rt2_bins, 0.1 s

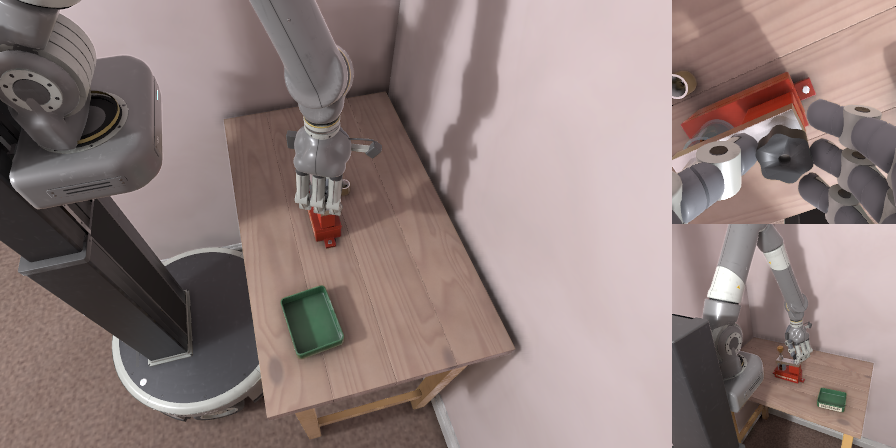R 445 -100 158, 1 0 -100, -44 -90 0, 35, tips 0 -30 176, 30 24 177, 0 29 179, -30 23 178. Camera 342 -594 798, 14 54 -83, 97 -25 0

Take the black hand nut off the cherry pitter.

0 136 127 131 128 128 128 222 128 130 128 128 126 128 128 127 128 128 127 127
